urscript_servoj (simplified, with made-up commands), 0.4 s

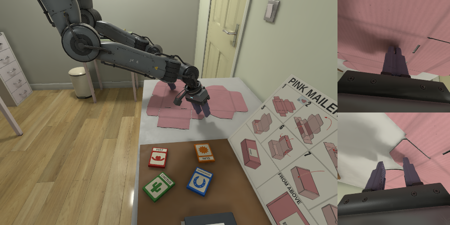R joints 9 4 -10 65 -2 -49 -20, 539 -222 30, 41 0 -91, -48 85 -22, 40. L joints -2 -3 -20 73 -2 -44 4, 455 44 26, 42 -23 -88, 31 95 -10, 3. Torso joints 726. Base. Camera 269 -838 495, 15 80 -58, 98 -18 0
right: servoj([0.1524, 0.0727, -0.1750, 1.1270, -0.0320, -0.8520, -0.3481])
right: rq_move(147)
left: servoj([-0.0339, -0.0528, -0.3521, 1.2708, -0.0271, -0.7621, 0.0668])
left: rq_move(246)
set_torso([0.726])
set_base([0.000, 0.000, 0.0000])

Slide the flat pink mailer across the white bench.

right: servoj([0.1128, 0.1137, -0.2329, 1.1528, -0.0438, -0.8307, -0.3983])
left: servoj([-0.0811, -0.0177, -0.4133, 1.2769, 0.0061, -0.6636, 0.0199])
left: rq_move(237)
set_base([0.000, 0.000, 0.0001])
